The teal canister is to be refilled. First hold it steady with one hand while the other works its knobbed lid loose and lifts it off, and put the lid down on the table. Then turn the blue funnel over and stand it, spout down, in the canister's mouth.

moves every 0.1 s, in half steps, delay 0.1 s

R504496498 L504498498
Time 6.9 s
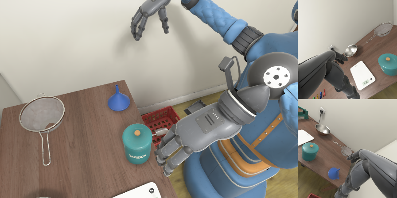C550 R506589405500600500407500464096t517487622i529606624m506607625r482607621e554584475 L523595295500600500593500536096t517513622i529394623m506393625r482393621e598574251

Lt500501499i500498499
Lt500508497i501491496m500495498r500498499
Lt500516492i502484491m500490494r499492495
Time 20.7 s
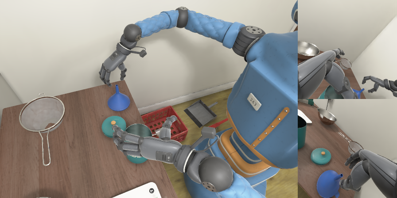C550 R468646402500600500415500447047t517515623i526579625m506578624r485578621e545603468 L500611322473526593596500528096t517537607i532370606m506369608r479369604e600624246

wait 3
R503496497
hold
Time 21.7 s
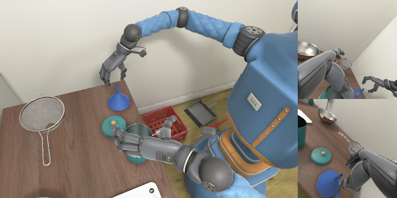C550 R468646402500600500415500447047t517515623i526579625m506578624r485578621e546603469 L500610322473526593596500528096t517537607i532370606m506369608r479369604e600624246

R504510498
R503524501i499495500m500495500r500495500
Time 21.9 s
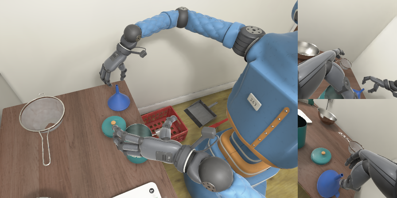C550 R468647402500600500415500447042t517517623i526576625m506576624r485576621e546603469 L500610322473526593596500528096t517537607i532370606m506369608r479369604e600624246

R503536501502502499500t500504500i499494500m500495500r500495500
R502542499i499494500m500495500r500495500
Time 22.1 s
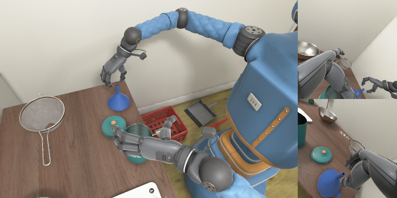C550 R468651402500600500415500447036t517520623i526573625m506573624r485573621e546604469 L500611322473526593596500528096t517537607i532370606m506369608r479369604e600624246

R503540497t500503500i499494499m500495500r500495500
R504532498t500503500i499494499m500495500r500494500
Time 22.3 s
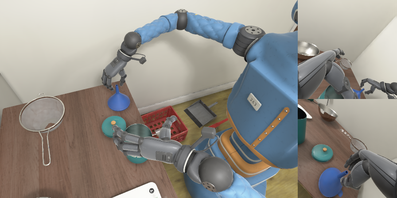C550 R468656402501600501415501447031t517522623i526569625m506570624r485570621e545605468 L500611322473526593596500528096t517537607i532370606m506369608r479369604e600624246

R503522501t500503500i499495500m500495500r500494500
R503510501t500503500m500495500r501494500
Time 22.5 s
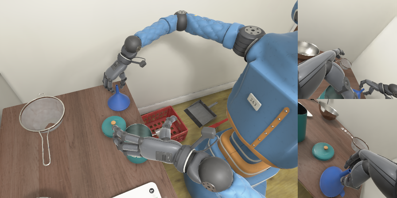C550 R468659402500600501415501447026t517524623i525566624m506567624r486567621e545607468 L500611322473526593596500528096t517537607i532370606m506369608r479369604e600624246

Rt500504500i500496500m500495500r501494500
Rt500504500i500495500m500495500r501494500
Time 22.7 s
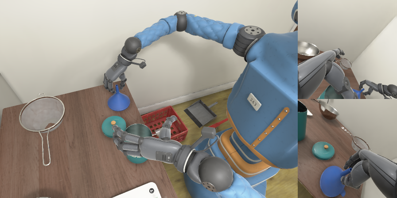C550 R468660402500600501415501447022t517525623i525564625m506564624r486563621e546607468 L500610322473526593596500528096t517537607i532370606m506369608r479369604e600624246

Rt500504500i500495500m500495500r501494500
Rt500504500i500495500m500495500r501494500
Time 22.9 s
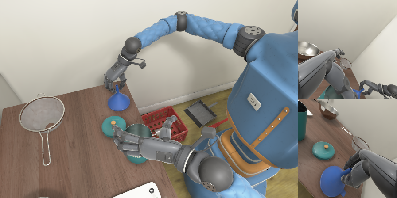C550 R468660402500600501415501447016t517528623i525561625m506561625r486559621e546607468 L500610322473526593596500528096t517537607i532370606m506369608r479369604e600624246

Rt500504500i499495500m500495500r501494500
Rt500499500i500499500m500495500r500495500
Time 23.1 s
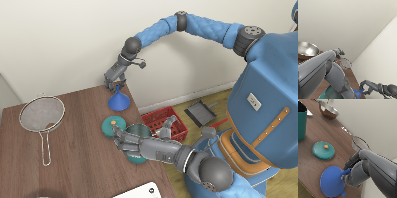C550 R468660402500600501415501447012t517529624i525559625m506558625r487556621e546607468 L500610322473526593596500528096t517537607i532370606m506369608r479369604e600624246

Rm500495500
R502498499t500505499i500496499m500500499r500497499
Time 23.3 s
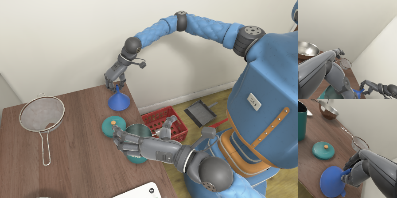C550 R468660402500600501415501447012t517528624i524558625m506555625r487552621e546607468 L500610322473526593596500528096t517537607i532370606m506369608r479369604e600624246

Rt501513497i499492498m500499499
R504496498m500500499
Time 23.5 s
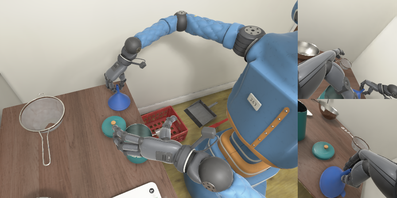C550 R468660402500600501415501447011t517529624i524557625m506554624r487551621e546607468 L500611322473526593596500528096t517537607i532370606m506369608r479369604e600624246

R504490498t501510498
R502478499t501511497i499492497m500498499
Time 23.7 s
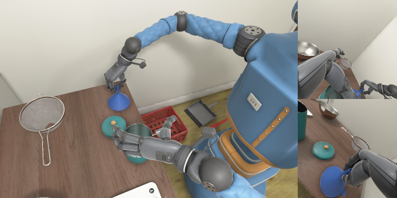C550 R468660402500600501415501447009t516531623i524557625m506555624r487550621e546607468 L500611322473526593596500528096t517537607i532370606m506369608r479369604e600624246

R503456497498500501500t502513496i499490496m500497498
R504434494496500500500m500496498
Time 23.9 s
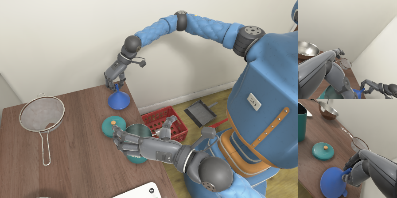C550 R468658402500600500415501447009t516531623i524557625m506555624r487550621e546607468 L500611322473526593596500528096t517537607i532370606m506369608r479369604e600625246

R507410491492500497500e496470495
R508394488490500496500
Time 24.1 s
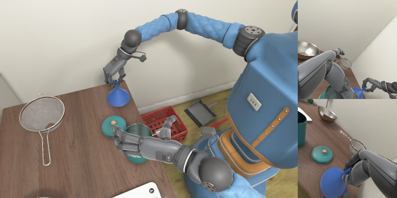C550 R468650401501600498415500447008t516531623i524557625m506555624r487550621e546605469 L500610322473526593596500528096t517537607i532370606m506369608r479369604e600624246

R510386487487502495500t503513497
R510392483484502492500
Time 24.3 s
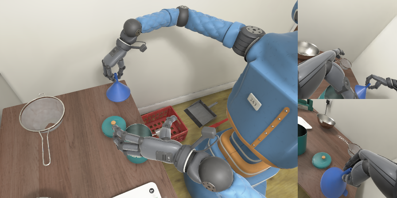C550 R469638400502600494415499448008t516531623i524557625m506555624r487550621e546601469 L500610322473526593596500528096t517537607i532370606m506369608r479369604e600624246

R512412478476502490500
R515438474470504486500
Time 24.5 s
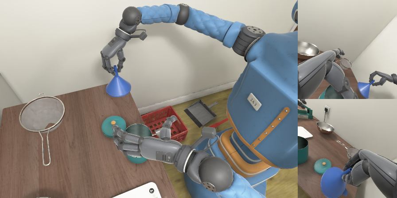C550 R470626398506599486414498448008t516531623i524557625m506555624r487550621e545598468 L500610322473526593596500528096t517537607i532370606m506369608r479369604e600624246

R518466471463506483500
R518486466457504481500
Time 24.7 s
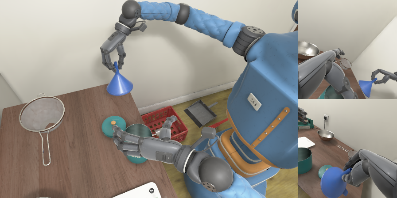C550 R472621394511596474413497450008t516531623i524557625m506555624r487550621e545598467 L500611322473526593596500528096t517537607i532370606m506369608r479369604e600624246

R520498466455504480500t504514496i499489496m500497499e509520511
R521500463453506481500t504513496i499490496
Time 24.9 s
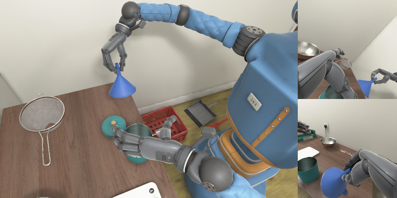C550 R474620390518589458412495452008t516531623i524557625m506555624r487550621e545600468 L500611322473526593596500528096t517537607i532370606m506369608r479369604e600624246

R521502463452506479500t504515496i499489496
R521502463454506478500t503513496i499490496
